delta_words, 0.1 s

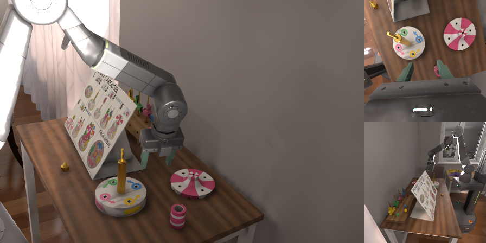R -16 579 878, -10 96 28, 94 0 34, 62. Base. Camera 1570, 5 45 89, 99 -10 0

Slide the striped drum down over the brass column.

R right 43 down 29 near 22 tipaway 7 tipleft 2 open 2 B500500500
